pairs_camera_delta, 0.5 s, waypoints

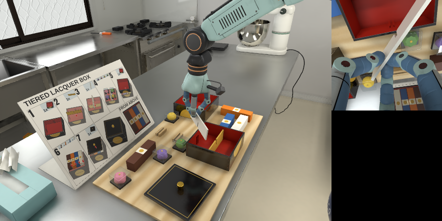R 100 7 814, 1 85 52, -96 15 -23, 1, tips 0 -11 146, 6 4 145, -6 4 146. Base. Camera 553, -4 -87 -50

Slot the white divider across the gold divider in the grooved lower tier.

position x=+33 y=+23 z=-31 rotation rx=+1.4 ry=-31.0 rz=-17.5 grip=-1 thumb thumb_x=+0 thumb_y=+11 thumb_z=-5 index index_x=-12 index_y=-8 index_z=-7 middle middle_x=+12 middle_y=-8 middle_z=-8 | base forward=+1 left=+0 turn_left=+0.0
